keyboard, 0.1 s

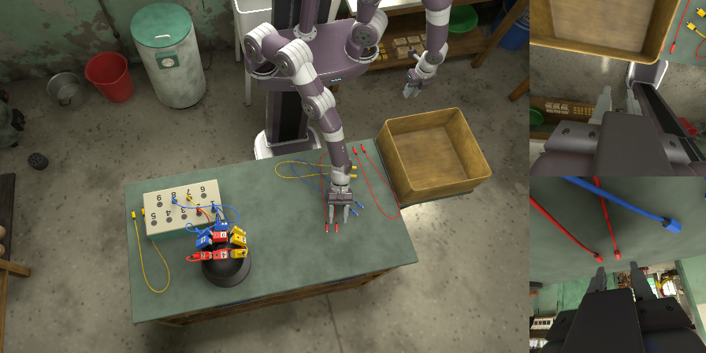R 292 1396 443, 1 71 -71, 100 1 2, 44. L 578 1195 895, -2 100 0, -98 -2 -19, 26. Base. Camera 1446, 1 91 41, 100 -1 0

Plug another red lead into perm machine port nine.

-
